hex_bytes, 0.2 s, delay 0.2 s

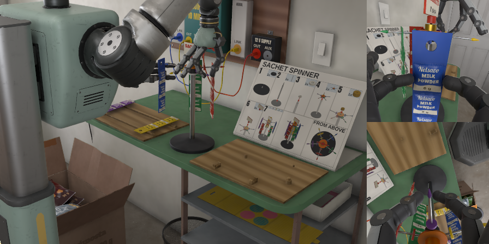R 81 391 1410, 0 100 0, -88 0 -47, 13, tips 0 -16 145, 23 103 129, 0 15 146, -23 102 129. L -73 445 1547, 91 -1 -42, -42 -1 -91, 38, tips 0 30 129, 23 -78 145, 0 -26 131, -23 -78 144. Base. Camera 682, 0 37 93, 100 0 0

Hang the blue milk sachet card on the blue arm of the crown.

8038037FE800800800E738008008008008008008008008008008008007FD8098BF800800800CFB800800800800800800800800800800800800800800800
